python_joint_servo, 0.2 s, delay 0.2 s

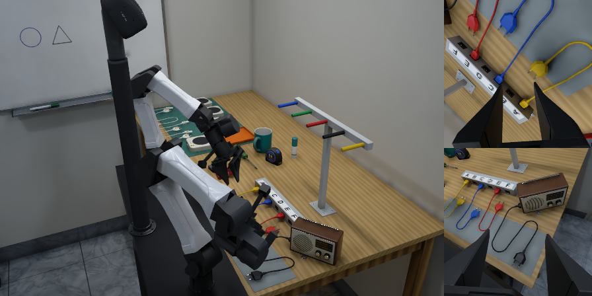R joints -59 -35 146 81 38 95, 246 -296 1005, 62 51 -60, 45 -85 -27, 75. L joints 31 -11 140 23 87 79, 295 95 898, 38 -30 -88, -63 61 -48, 42. Camera -144 -1137 1729, 28 84 -47, 94 -33 -3
right.servo_j([-1.032, -0.619, 2.544, 1.419, 0.659, 1.657])
right.gripper.move(0.075)
left.servo_j([0.546, -0.193, 2.435, 0.398, 1.511, 1.381])
left.gripper.move(0.042)

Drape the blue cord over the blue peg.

left.servo_j([0.711, 0.162, 2.130, 0.406, 1.791, 1.003])
